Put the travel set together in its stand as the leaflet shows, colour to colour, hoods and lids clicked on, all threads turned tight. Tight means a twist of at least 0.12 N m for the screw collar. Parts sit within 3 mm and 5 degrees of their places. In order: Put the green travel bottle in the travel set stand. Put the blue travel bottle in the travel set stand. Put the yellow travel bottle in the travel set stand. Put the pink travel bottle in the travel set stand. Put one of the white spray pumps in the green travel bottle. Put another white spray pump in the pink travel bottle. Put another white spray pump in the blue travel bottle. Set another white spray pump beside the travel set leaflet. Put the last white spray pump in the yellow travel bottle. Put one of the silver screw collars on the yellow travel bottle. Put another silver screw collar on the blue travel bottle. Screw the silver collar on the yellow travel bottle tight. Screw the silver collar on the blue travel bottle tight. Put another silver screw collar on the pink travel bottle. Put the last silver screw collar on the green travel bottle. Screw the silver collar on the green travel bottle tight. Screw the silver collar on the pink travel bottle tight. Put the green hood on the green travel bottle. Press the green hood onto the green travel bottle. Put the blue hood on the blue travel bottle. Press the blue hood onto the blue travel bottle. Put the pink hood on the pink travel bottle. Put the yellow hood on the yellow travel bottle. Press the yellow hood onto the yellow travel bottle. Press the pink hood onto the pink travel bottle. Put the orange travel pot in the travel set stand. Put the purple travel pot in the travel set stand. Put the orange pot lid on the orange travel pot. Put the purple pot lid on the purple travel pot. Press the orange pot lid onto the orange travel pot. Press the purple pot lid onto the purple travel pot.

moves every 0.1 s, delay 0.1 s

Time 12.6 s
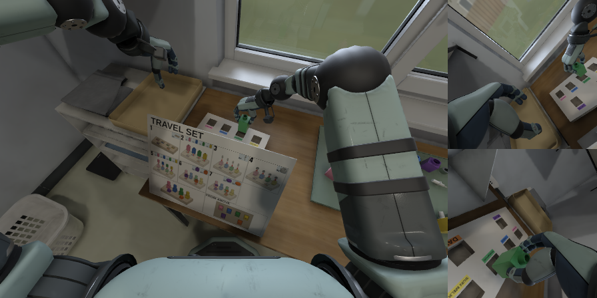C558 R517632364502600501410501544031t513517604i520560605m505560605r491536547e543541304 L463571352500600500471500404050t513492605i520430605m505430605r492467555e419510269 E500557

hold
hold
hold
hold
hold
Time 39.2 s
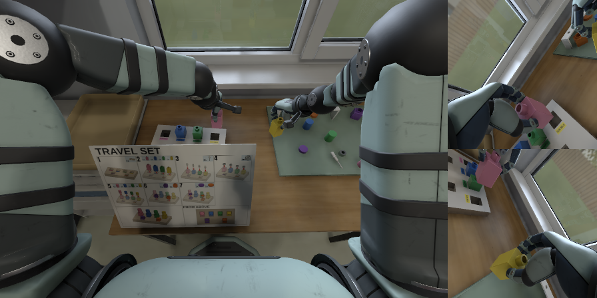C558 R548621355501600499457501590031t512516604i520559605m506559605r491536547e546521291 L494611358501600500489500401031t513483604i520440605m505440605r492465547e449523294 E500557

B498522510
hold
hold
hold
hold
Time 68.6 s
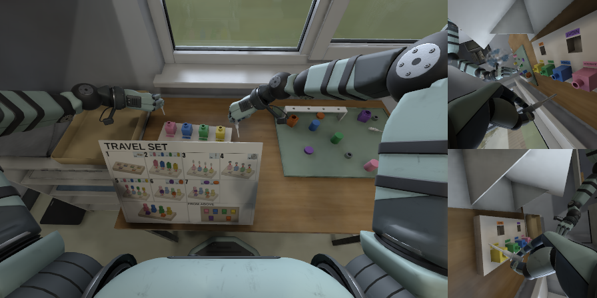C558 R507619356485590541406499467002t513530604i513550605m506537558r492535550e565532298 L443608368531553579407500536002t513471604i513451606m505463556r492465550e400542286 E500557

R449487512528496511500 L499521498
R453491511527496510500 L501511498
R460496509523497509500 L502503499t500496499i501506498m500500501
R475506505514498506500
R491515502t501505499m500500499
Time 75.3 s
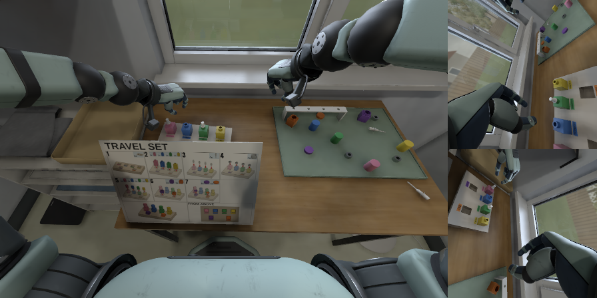C557 R536580344523596514439503579011t513523604i512557606m505536562r492534555e574504262 L464601354500596526425517436013t512478605i513443606m505463562r492466555e414517277 E500557

R499500499
hold
hold
hold
B501497497
B503489489
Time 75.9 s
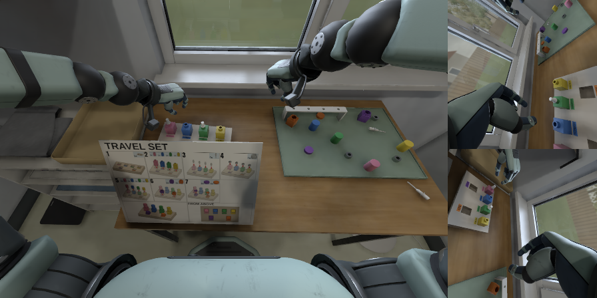C557 R535581345523596514439503579011t513523604i512557606m505536562r492534555e574504262 L464601354500596526425517436013t512479605i513443606m505463562r492466555e415517277 E500557

B506478477
B509466464
B511455452
B512446443
R503499498500500500500 B513439437
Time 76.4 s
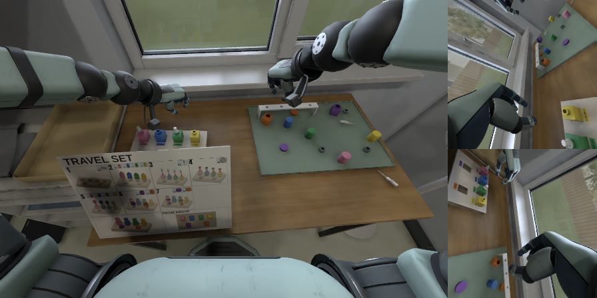C558 R536581345523596514439503579011t513523604i512557606m505536562r492534555e575504262 L465601354500597526425517436013t512479605i513443606m505463562r492466555e416517277 E500557

B514435433
B514434431
B514435431
B513438434
B513444440
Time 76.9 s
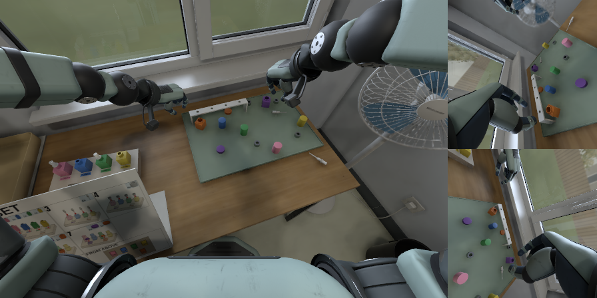C558 R535581344523596514439503579011t513523604i512557606m505536562r492534555e573503261 L464601353499597526425517436013t512479605i513443606m505463562r492466555e414517276 E500557

R499499498 B511451448
B510461458
B507471470
B504483482
hold
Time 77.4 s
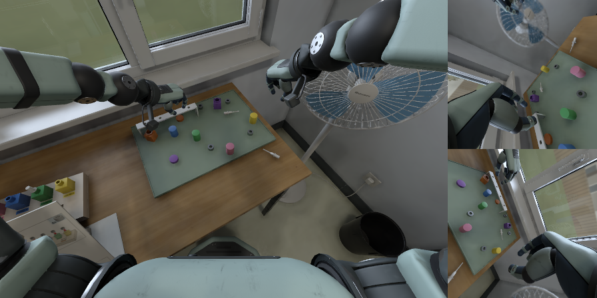C558 R535581344523596514439503579011t513523604i512557606m505536562r492534555e570503261 L463601353499597526425517436013t512479605i513443606m505463562r492466555e411517275 E500557

hold
hold
hold
hold
hold
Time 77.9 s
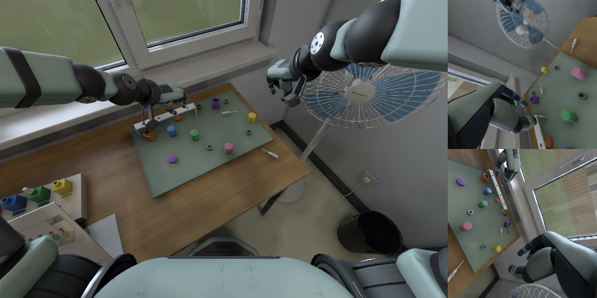C557 R535580344524596514439503579011t513523604i512557606m505536562r492534555e574503262 L464601354500596526425517436013t512479605i513443606m505463562r492466555e415517277 E500557

hold
hold
hold
R505512497500508505500 L504508508499495494500
R511526496501517510500 L510518518498489488500
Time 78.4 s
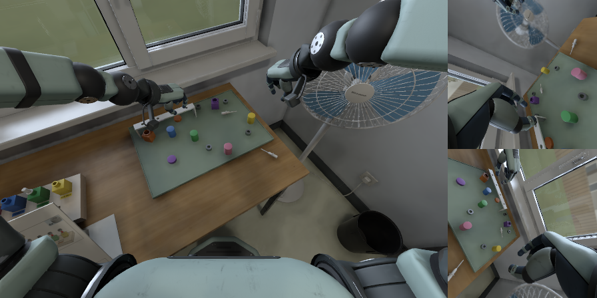C557 R536582344522597514442502581011t513523604i512557606m505536562r492534555e574504263 L465602355502597526427519434013t512479605i513443606m505463562r492466555e415518279 E500557

R515537496501523514500 L515528527497484482500
R516541496501525515500 L518532532497482479500
R517543494500526516500 L519534533496480477500
R517542492501527516500 L519535533496479476500
R517542492501528516500 L519535532497479476500
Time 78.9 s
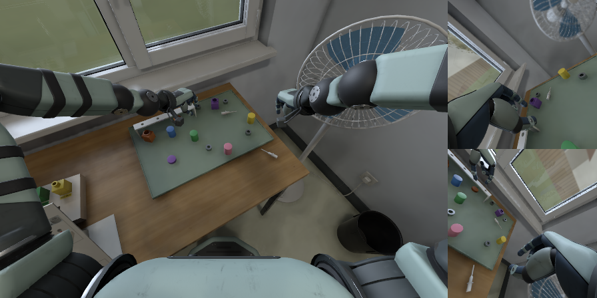C558 R543601342503600509479491597011t513523604i512557606m505536562r492534555e579509268 L473617369526594524458533415013t512479605i513443606m505463562r492466555e415533292 E500557

R517542492501527516500 L519535533497479476500
R517543493501527516500 L519535534496479476500
R517543493501527516500 L519536533496480477500
R517543493501527516500 L518534529497482480500
R516542493501527516500 L518530525498485483500
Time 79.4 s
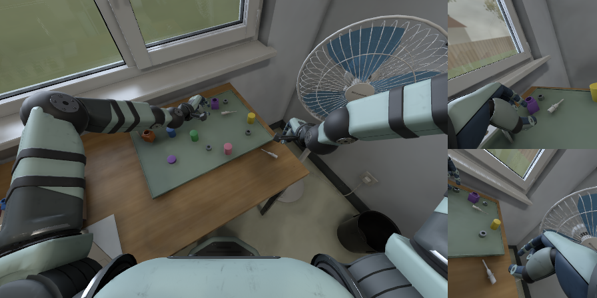C558 R551626338478596517535492593011t513523604i512557606m505536562r492534555e583522284 L484637389554577533511533406013t512479605i513443606m505463562r492466555e425565307 E500557

R514541493501526515500 L517523518499490490500
R511539495501522513500e500536527 L514517511500496496500
R503532499501513508500e498532522 L508509505
R497524503501505503500
R495512502
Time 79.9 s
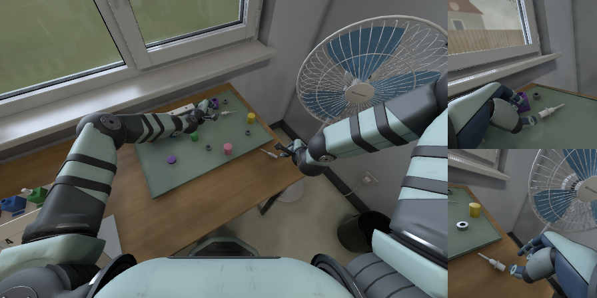C558 R554644337467591526563500578011t513523604i512557606m505536562r492534555e581537296 L490645395558572537522530407013t512479605i513443606m505463562r492466555e433576308 E500557

R497503500
hold
hold
hold
hold
hold
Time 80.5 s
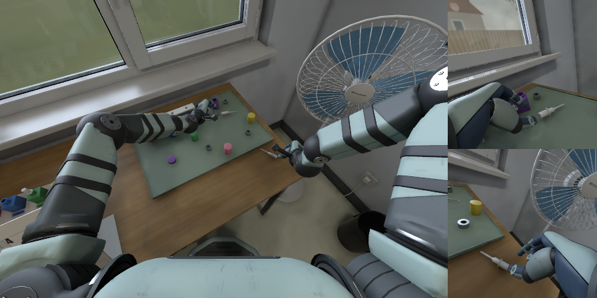C558 R554645338467591526563500578011t513523604i512557606m505536562r492534555e581538297 L490645395558572537521531407013t512479605i513443606m505463562r492466555e433576308 E500557

hold
L498499498
hold
hold
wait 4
R498507501 L507503501500497500500
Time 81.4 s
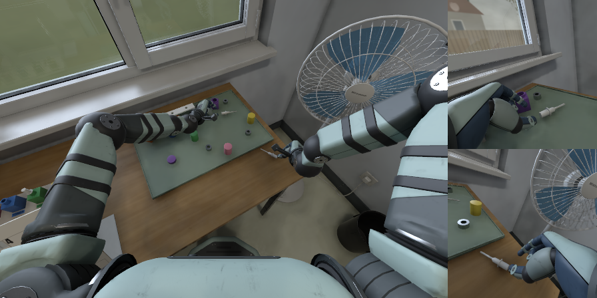C558 R554645338467591526563500578011t513523604i512557606m505536562r492534555e581538297 L490645394558572537521531407013t512479605i513443606m505463562r492466555e433576308 E500557

R497515503 L513508503501494500500
R496519504499500500500 L516512504501495500500
R495518504 L514513505500497500500
R494515503499502500500 L511511505501499501500
R495512502499503500500i500497500 L508508504502501501500t500497500i500504500
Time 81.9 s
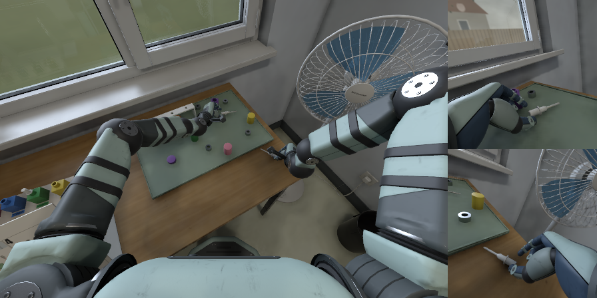C558 R552654339467591526563501577011t513523604i512557606m505536562r492534555e577546301 L496651397555572542527532409013t512479605i513443606m505463562r492466555e442583309 E500557

R497507501500501500500t500504501i501494500 L504505502501500500500t500493500i500507500
R498503500501498499500i501494500 L502502500499499499500i500507500
Rt500504500i501494500 L501501499t500494500i501508500
Rt500506500i500494500 Lt499494499i501508499
R500500500t500506500i500494500 L499500500500499500500t500498499i501504499
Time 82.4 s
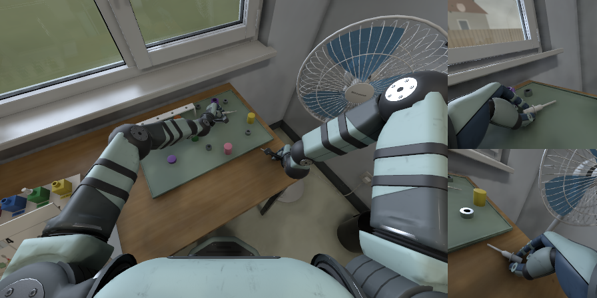C558 R551656340468591526563500578005t513526605i513550606m505536562r492534555e576548303 L498652399556572542527531409003t513472605i513450607m505463562r492466555e444585309 E500557

Rt500506500i501494500 Lt500494498i501507497r500500499
Rt500505498i501495498 Lt500489496i502511495m500500497r500500497
Rt501509496i502490496m500500498r500500498 Lt500492498i501507498
R500499499t501512495i502488494m501500497 L498498498t500495499i501505499
R503490496t500507497i501494497r500500497 L492490493t499495499m500500497r500500498
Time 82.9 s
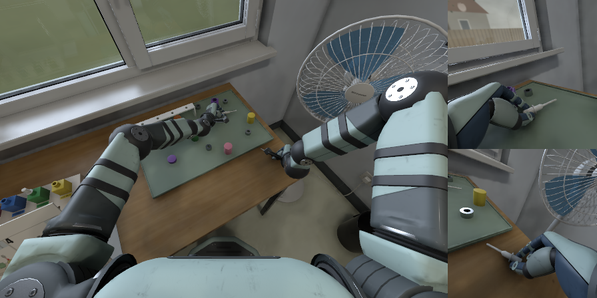C558 R551656340468591526563500578001t513528605i514547606m505536561r492534554e576548303 L498652399555572542528531409002t513471605i513452606m506463560r492466553e445585308 E500557

R506479493t500504499i500496499m500500497 L485480488500501501500
R506471493501496499500r500500498 L479472485500505504500r500499498e469469501
R502469496501492496500r500501498 L475471485500510509500t501495498e469467499
R495471502500484491500m500501499 L472471487500517516500
R489474508500476487500 L471471489500523522500
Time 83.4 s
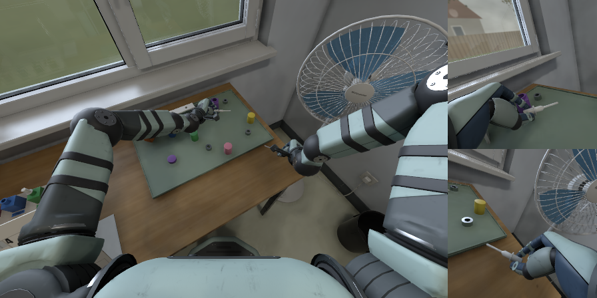C558 R553643339471593523553496585002t513528604i513548606m505536558r492535551e580536296 L487640392551579535511534407002t513472604i514452606m506463557r492465550e430568308 E500557

R486475511501472485500 L470471490500526524500
R486475511502472484500 L470472489499526524500
R485475511502472484500 L471472489499526525500
R484475510501472485500 L471472489500525524500
R485476510501472485500 L474474490500523522500
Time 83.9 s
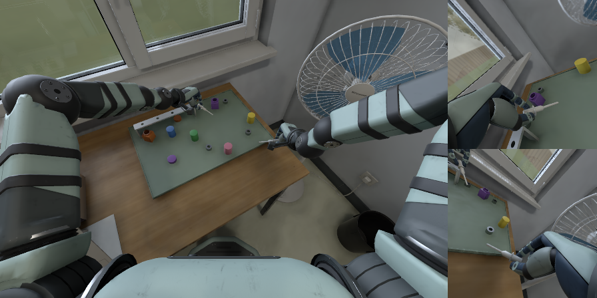C558 R546630345488598514503486599002t513528604i513548606m505537557r492535551e578525289 L471626386523596517455526415002t513472604i514452606m506463557r492465550e425547303 E500557

R485476511501472485500 L479479490499520518500
R485476510501472484500 L488487494499512511500
R485476510501473484500 L495495497
R485476510502473485500e491490494 L499500499500500501500
R486476510501473485500
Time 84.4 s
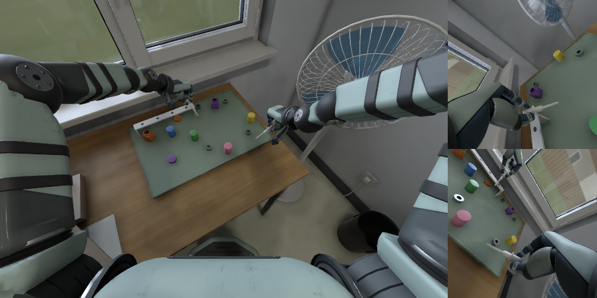C558 R539620350507599514457490590002t513528604i513548606m505537557r492535551e574519285 L464621384509599513436516425002t513472604i514452606m506463557r492465550e426541301 E500557

R488478508501474486500
R488480507501477488500
R493488504501486493500
R497495501
hold
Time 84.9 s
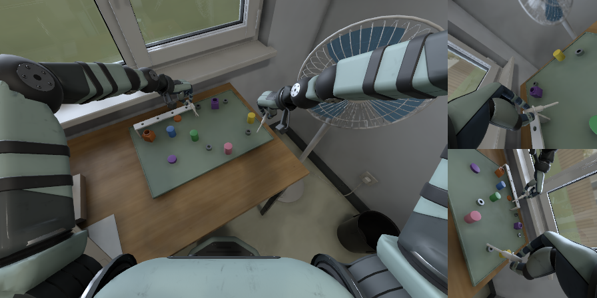C558 R535611354519596521426500568002t513528604i513548606m505537557r492535551e569514282 L465621384508599513436516425002t513472604i514452606m506463557r492465550e427541301 E500557

hold
hold
hold
R500499499500500499500 L501499498t502495499
hold
R500499499
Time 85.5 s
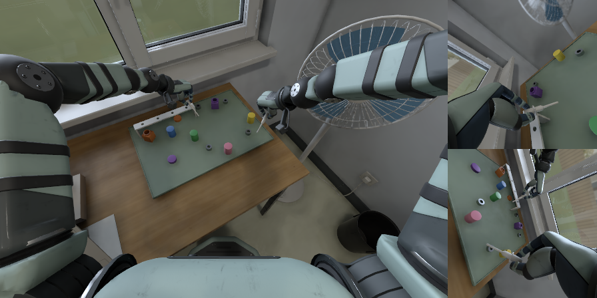C558 R535611354520596521426501568002t513528604i513548606m505537557r492535551e568514282 L465621384508599513436516425002t514472604i514452606m506463557r492465550e426541301 E500557

hold
hold
B499502501
L500499499 B496509503
B491518505
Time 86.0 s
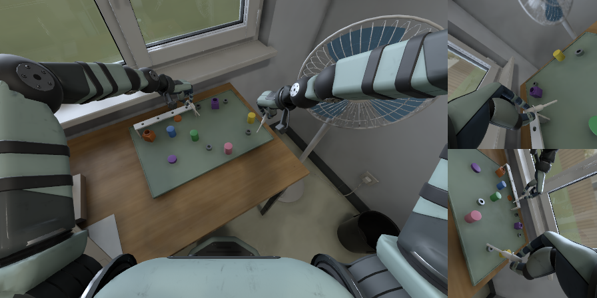C558 R534611354520596521426500568002t513528604i513548606m505537557r492535551e568514282 L465621384508599513436516425002t514472605i514452606m506463557r492465550e426541301 E500557

B487528508
B482537512
B478545515
B475552517
B473557518
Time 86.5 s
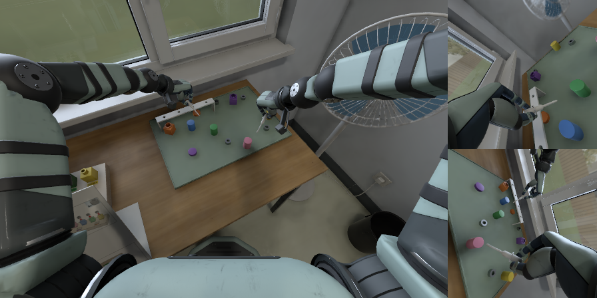C558 R534611354520596521426500568002t513528604i513548606m505537557r492535551e568514282 L464621384508599513436516425002t514472605i514452606m506463557r492465550e426540301 E500557

B471560519
B470562520
B469563520
B470562520
B471560519
